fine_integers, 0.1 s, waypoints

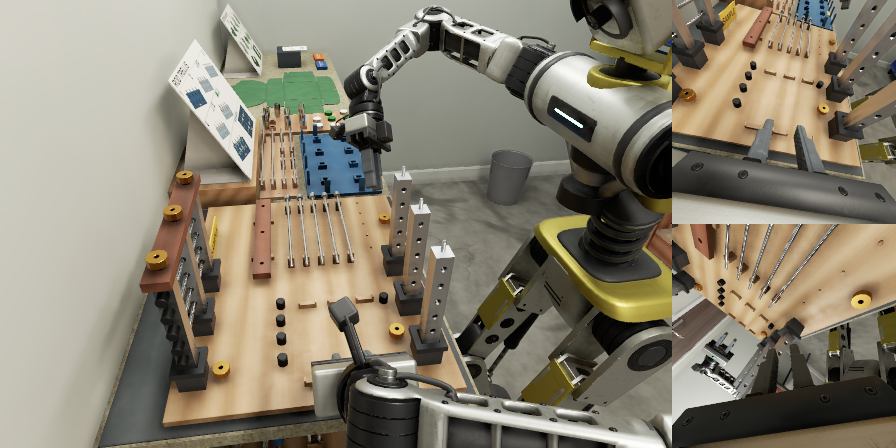R 376 -145 1001, 0 71 -71, -57 -58 -58, 18. L 474 222 945, 0 -78 -63, -100 0 0, 30. Base. Camera 538 584 1419, -10 -82 -57, -99 12 -1
37559,-14486,100073,-22672,7081,2981,1795,47415,22213,94458,16907,-16841,8069,2988,0,0,0

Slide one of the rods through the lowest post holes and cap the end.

37745,-15229,99766,-22959,5990,2587,1795,48451,21615,94086,17563,-17560,7398,2988,-1,1,0
